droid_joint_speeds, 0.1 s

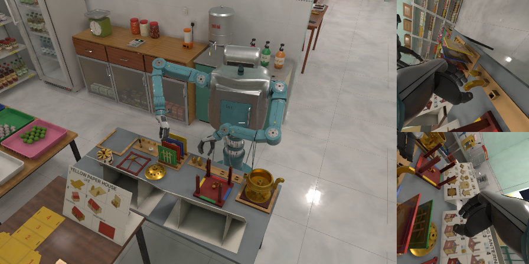R joints 41 102 -55 124 85 -16 -24, 432 -395 247, 38 -13 -92, 68 71 18, 28, tips 15 25 124, 20 68 125, 4 68 125. L joints 70 8 -97 105 35 -51 2, 361 -137 123, 42 -6 -91, 16 99 1, 28, tips 15 -25 124, 21 -68 125, 4 -69 125. Torso joints 316. Base. Camera 1635 196 1404, -73 -22 -64, -28 96 -1

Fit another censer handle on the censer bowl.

[0.00, 0.00, 0.00, 0.00, 0.01, 0.00, -0.01, 0.71, 0.000, 0.000, 0.000, 0.000, 0.000, 0.000, 0.000, 0.000, 0.000, 0.00, -0.33, 0.01, -0.48, 0.13, 0.12, -0.13, 0.70, 0.000, 0.000, 0.000, 0.000, 0.000, 0.000, 0.000, 0.000, 0.000, 0.000, 0.000, 0.000, 0.00]
